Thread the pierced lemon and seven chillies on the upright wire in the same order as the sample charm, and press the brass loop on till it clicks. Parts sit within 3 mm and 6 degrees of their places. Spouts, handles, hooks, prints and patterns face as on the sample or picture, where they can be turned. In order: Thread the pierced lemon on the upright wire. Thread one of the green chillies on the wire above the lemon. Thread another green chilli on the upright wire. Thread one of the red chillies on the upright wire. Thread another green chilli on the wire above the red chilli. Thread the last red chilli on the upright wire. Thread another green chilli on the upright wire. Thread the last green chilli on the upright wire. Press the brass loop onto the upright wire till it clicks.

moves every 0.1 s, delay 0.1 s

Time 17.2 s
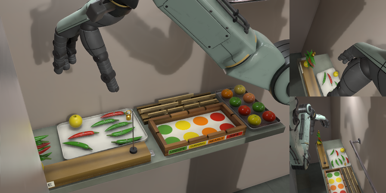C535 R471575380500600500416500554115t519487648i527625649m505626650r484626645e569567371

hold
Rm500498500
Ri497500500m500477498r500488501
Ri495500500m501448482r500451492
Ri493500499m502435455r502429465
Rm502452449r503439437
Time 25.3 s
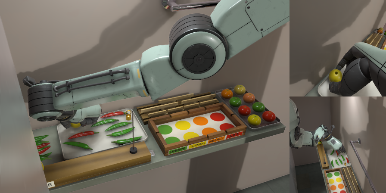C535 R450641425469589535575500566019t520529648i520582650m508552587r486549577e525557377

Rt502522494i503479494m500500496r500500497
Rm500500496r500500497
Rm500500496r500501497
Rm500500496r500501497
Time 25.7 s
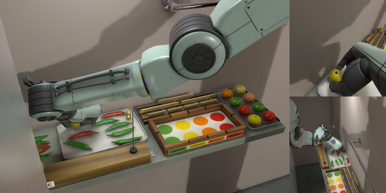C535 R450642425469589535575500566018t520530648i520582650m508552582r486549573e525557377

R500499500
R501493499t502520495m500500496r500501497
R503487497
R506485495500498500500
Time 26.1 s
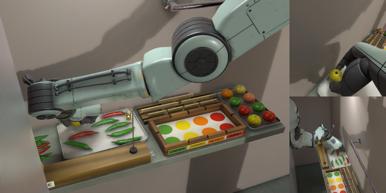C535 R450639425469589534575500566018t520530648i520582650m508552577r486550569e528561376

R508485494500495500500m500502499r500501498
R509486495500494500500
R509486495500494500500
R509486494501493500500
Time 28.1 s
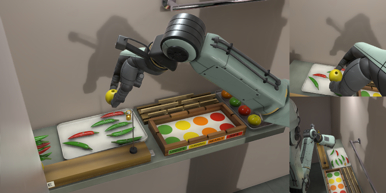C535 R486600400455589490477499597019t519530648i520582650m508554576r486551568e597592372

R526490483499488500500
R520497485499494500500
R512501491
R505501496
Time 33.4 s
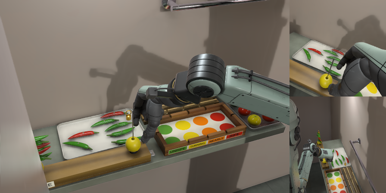C535 R499625401474596490465500594025t519525648i520587650m508553589r486548579e612592371

R484509539499496502500t500510500i501489500
R484513538499496504500t500509500i501490500
R486515533499497504500t500502499i500496499m500500499
R491514521500498503500t500498500i500501500m499500500
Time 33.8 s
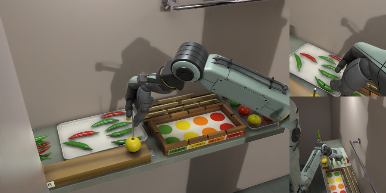C535 R492630417471595486459501591009t520536648i521576650m508553589r486548579e604592371

R496512509t500500501i500499500
R499507502t500502501m500500501
Rt500504500
Rt501508498i501494499m500500499r500500499
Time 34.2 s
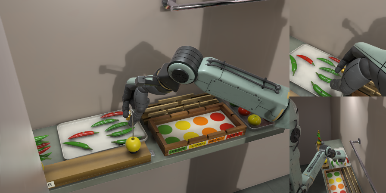C535 R491633419470594486458500591008t520536649i521575650m508553590r486548579e604592371

Rt500502500i500500501m500499500r500500501
R499501500t500503499i500498499m500500499r501500500
R497506499t499498501i499502501m500500501r500500501
R494511498
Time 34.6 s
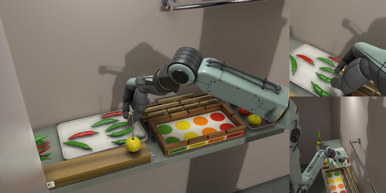C535 R490635419470594486459500591003t520540648i521573649m508552589r487548580e604592371

R490516496
R489520495
R492517496
R496511498
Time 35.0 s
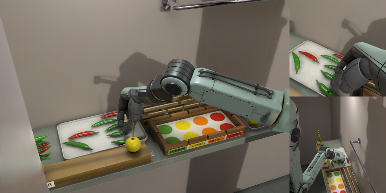C535 R486642417470594486459500591006t519538649i521574651m508552590r486548580e601592372

R498505499
hold
hold
Rt500503500i500497500
Rt500506500i501494500
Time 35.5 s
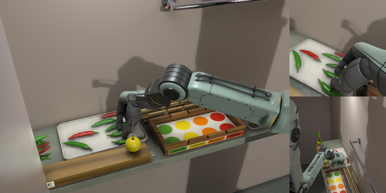C535 R485643417470594486459500591006t519538649i521574651m508552590r486548580e601592372

Ri501493500
Rt500506500i501493500
Rt500503499i500496499m500500499
Rt501507497i501493497m500500497r500500498
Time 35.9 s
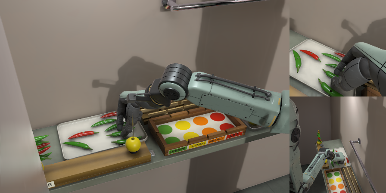C535 R485643417470594486459500591000t519542650i521569651m508552590r486548580e601592372

Rm500499496r500500496
Rt501510498i502491498m500500496
Rm500500496r500500496
hold
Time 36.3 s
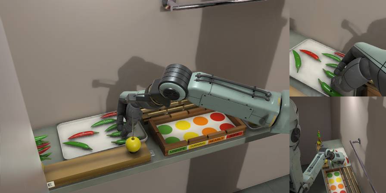C535 R485643417470594486459500591000t520543649i522569651m508552586r486548576e601592372

Ri501492497m500500497r500501497
R500500500
R500495500
R500488500
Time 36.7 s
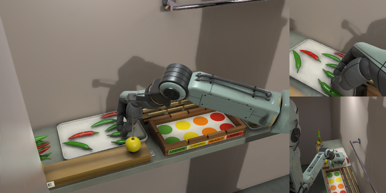C535 R486643417470594486459500591000t520544649i522567650m508552582r486549573e601592372

R500476499m500500499
R500464497t500504498i500495499r500501499
R502458493t500505498i500494498m500501498r500501498
R504456489t500506498i501493498m500501497r500501497
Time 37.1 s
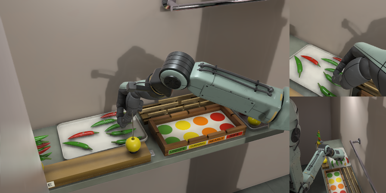C535 R486630416470594486459500591000t520548648i522563649m508552581r486550572e600592372

R506457485t501508497i502493497m500500497r500501497
R508458481i501493498m500500497r500501497
R509460478m500501497
R509463475t500501500i499499500r500501498
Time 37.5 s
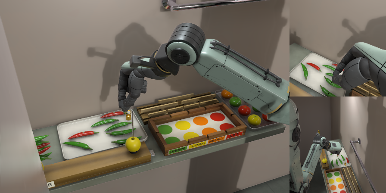C535 R489612409470594487459500591000t520548648i523563649m508553578r486551569e600592372

R510472472i500500499m500500501r500499501
R511482471t500501500i500500499m500499503r500499503
R509492477499500500500i500499500m500499504r500498504
R506499485m500499503r500499503
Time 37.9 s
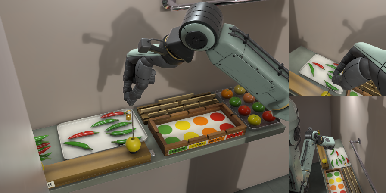C535 R494601397469594487459499591000t519547648i522564649m508553579r486551570e601592372

R503501493t500502500m500500503
R500501498t501506498i501494498m500500502r500500501
Rt500503499i500498499m501500500
R500500500i500498499m500500499
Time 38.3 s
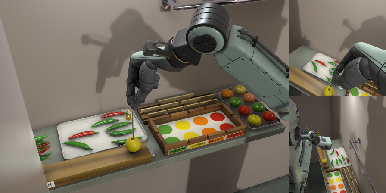C535 R495601394469594486459500591000t520548648i522563650m508553582r486550572e602592372

R500500501m500499500
R496502504500501499500m500500501
R490505508500504499500m500500501
R481509516501507498500r500500501
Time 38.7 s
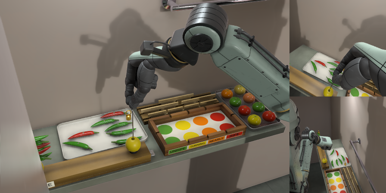C535 R493602396470594487461501592000t519548648i522563650m508553582r486550572e600592372

R474513522501509498500
R475520521501510498500
R480525518501508498500
R489522510501504499500
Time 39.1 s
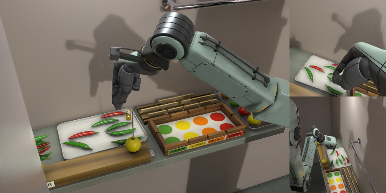C535 R482611405472596492474501597000t519548648i522563650m508553582r486550573e588591373

R498515503
R501508500
hold
hold
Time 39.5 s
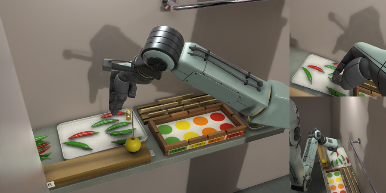C535 R482615406472596493475500597000t519548648i522563650m508553582r486550573e589591373

hold
Rt501501500i500501500
Rt500488503i498516504m500500501
Rt500473504i497539503m500500504r500499502
Rt500451501i498545501m500500506r500499504
